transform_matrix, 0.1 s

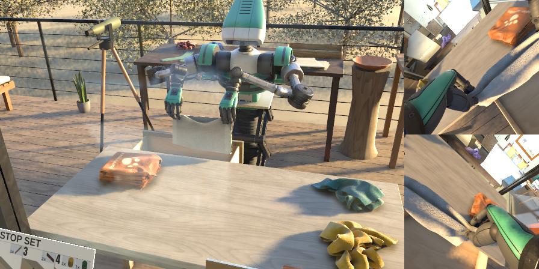R 507 -227 995, -5 0 -100, 100 6 -5, 4, tips 17 35 125, 21 53 126, 5 55 125, -13 49 122, -28 49 109. L 502 5 994, -6 1 -100, -99 11 6, 3, tips 15 -34 125, 22 -52 126, 4 -53 125, -13 -50 123, -28 -49 109. Base. Camera 2069 417 1733, -85 -29 -45, -30 95 -4
right matrix: -0.063 0.997 -0.048 0.507 0.998 0.063 -0.001 -0.227 0.002 -0.048 -0.999 0.995; gripper: 0.004; thumb: 0.017 0.035 0.125; index: 0.021 0.053 0.126; middle: 0.005 0.055 0.125; ring: -0.013 0.049 0.122; little: -0.028 0.049 0.109
left matrix: -0.110 -0.992 -0.058 0.502 -0.994 0.109 0.010 0.005 -0.003 0.058 -0.998 0.994; gripper: 0.003; thumb: 0.015 -0.034 0.125; index: 0.022 -0.052 0.126; middle: 0.004 -0.053 0.125; ring: -0.013 -0.050 0.123; little: -0.028 -0.049 0.109
base: 0.000 0.000 0.000

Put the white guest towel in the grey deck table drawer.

right matrix: -0.062 0.996 -0.065 0.496 0.998 0.062 -0.006 -0.252 -0.002 -0.065 -0.998 0.990; gripper: 0.001; thumb: 0.020 0.076 0.103; index: 0.019 0.027 0.113; middle: 0.005 0.044 0.120; ring: -0.012 0.047 0.121
left matrix: -0.109 -0.991 -0.075 0.491 -0.994 0.109 0.009 -0.019 -0.001 0.076 -0.997 0.988; gripper: 0.000; thumb: 0.021 -0.078 0.103; index: 0.019 -0.027 0.113; middle: 0.004 -0.042 0.119; ring: -0.012 -0.047 0.122
